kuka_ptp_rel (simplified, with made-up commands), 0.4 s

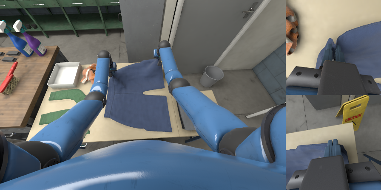R joints -4 48 45 -2 -62 4, 810 -172 941, 52 1 -85, 1 -100 -1, 2. L joints -1 41 54 0 -84 1, 709 203 883, 19 0 -98, 0 -100 0, 11. Torso joints 699. Base. Camera 97 -4 1606, 48 -3 -88, -6 -100 0

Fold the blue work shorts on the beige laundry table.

R: PTP_REL {A1 -0.20, A2 -6.02, A3 18.07, A4 -0.38, A5 -11.10, A6 0.34}
R: GRIP(0.0)
L: PTP_REL {A1 -0.04, A2 -4.07, A3 10.59, A4 -0.26, A5 -4.63, A6 0.48}
L: GRIP(6.0)
